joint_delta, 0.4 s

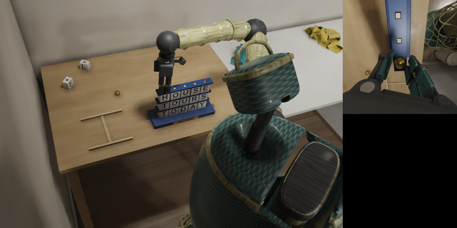R joints 104 59 97 130 -72 -100 -146, 531 -211 217, 0 0 -100, -63 78 0, 38. Torso joints 585. Base. Camera -58 623 1178, 36 -56 -75, -80 -60 6

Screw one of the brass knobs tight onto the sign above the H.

R512501486500502507730476
